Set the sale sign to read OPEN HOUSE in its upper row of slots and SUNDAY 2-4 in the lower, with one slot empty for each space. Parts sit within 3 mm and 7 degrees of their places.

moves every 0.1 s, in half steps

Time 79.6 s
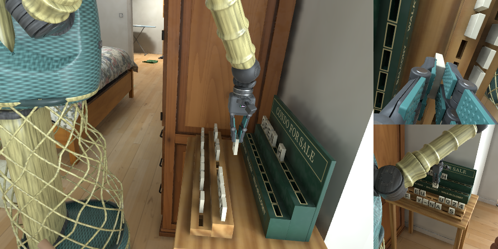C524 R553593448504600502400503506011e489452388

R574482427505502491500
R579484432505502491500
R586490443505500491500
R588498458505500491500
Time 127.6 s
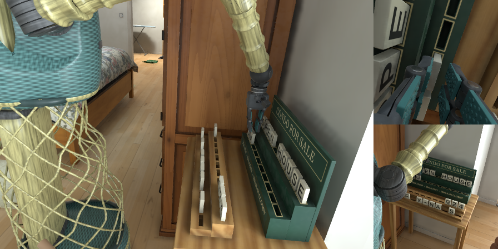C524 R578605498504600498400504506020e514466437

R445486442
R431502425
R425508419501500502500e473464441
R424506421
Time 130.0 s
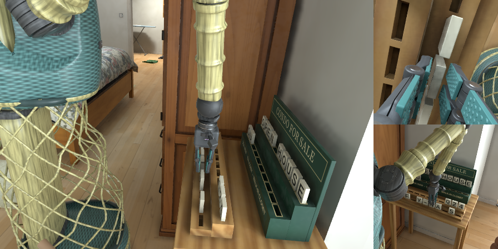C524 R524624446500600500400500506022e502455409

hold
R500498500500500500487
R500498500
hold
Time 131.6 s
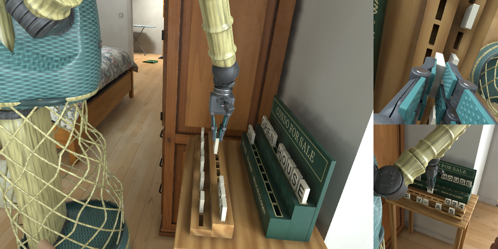C524 R537597458500600502400500506011e492442403

R570506571505500495500
R570506571505500497500
R570508571505500497500
R574510570505500495500e536538541
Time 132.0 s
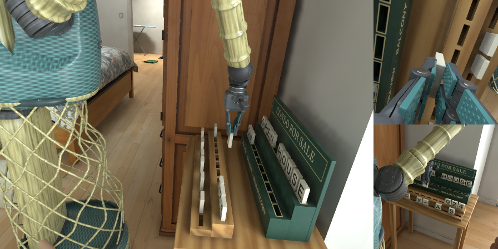C524 R552598473502600505400501506011e500450411

R579514559505500495500e535542539
R583518545505500497500e533552530
R579520528505500497500e528554520
R571522513
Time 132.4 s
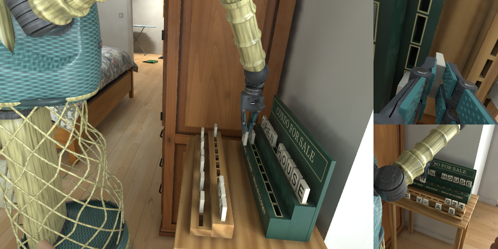C524 R570601483503600508400502506011e508461418

R555518505
R539512502
R520506501
hold
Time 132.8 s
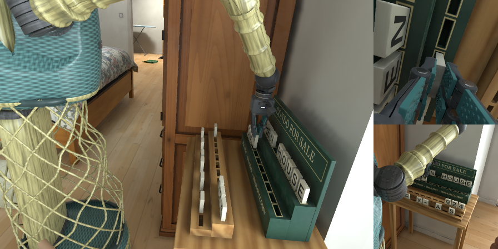C524 R579604484503600509400503506011e510468419

hold
hold
hold
R499504504
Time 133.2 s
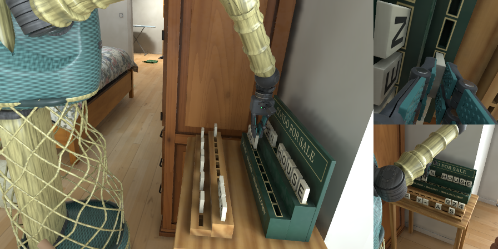C524 R579604484504600508400503506011e510468419

R498508506
R500508506
R501506502
R500506500
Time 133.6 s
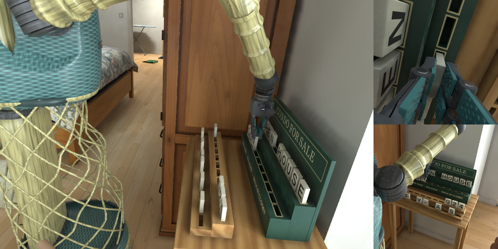C524 R579606485504600508400503506011e511469420

R499506498
R499504498498500499500
R499504502494500500500
R501506504492500500500
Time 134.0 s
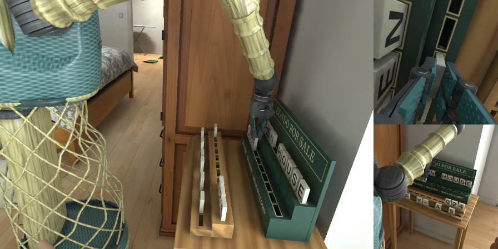C524 R579608485504600506400503506011e512469422

R500508506492500500500
R500508506492500500500
R501508504494500500500
R499508504496500501510
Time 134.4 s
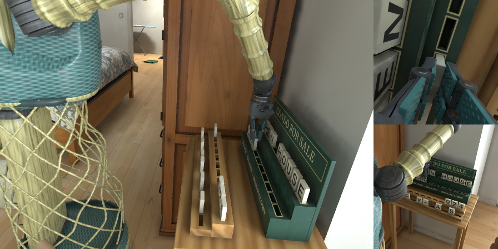C524 R579610486503600501400503506011e513469427

R499506502496500499508
R500504500
hold
hold
R499500502
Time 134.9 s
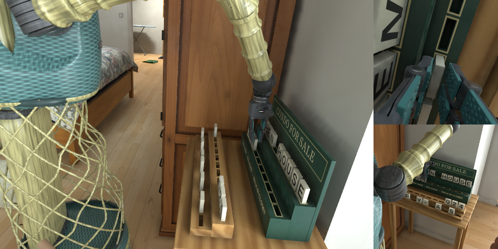C524 R579610486504600499400504506020e513470429

hold
hold
hold
R498480499
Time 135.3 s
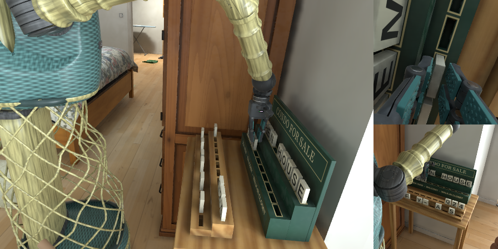C524 R579610486504600499400504506020e513470429

R495462503e491472495
R481460518e490464506
R461472535499500502510e491464516
R440488552e495468532
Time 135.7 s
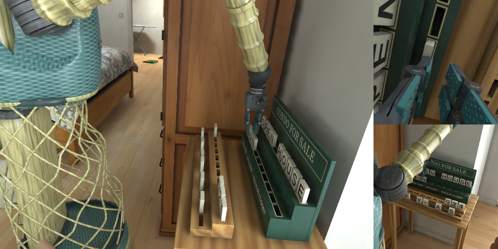C524 R573603491503600499400503506027e512463430

R426502567e498470547
R420510572501500502500e499476556
R420510572
R418510571499500504500
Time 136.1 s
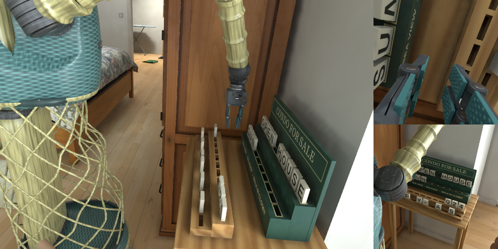C524 R556605507502600500400502506030e511456442

R418510571499500504500
R420510572
R421510568501500502500e495484571
R427516557e494488567
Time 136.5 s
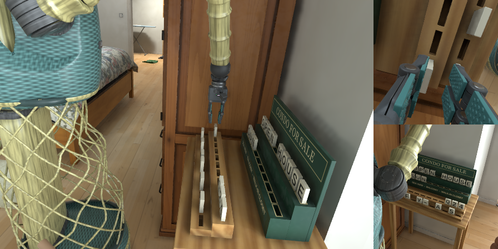C524 R538608522501600500400501506030e510452458

R435522540e494496559
R451524522e496502545
R468522510e500504531
R482514504e500504515
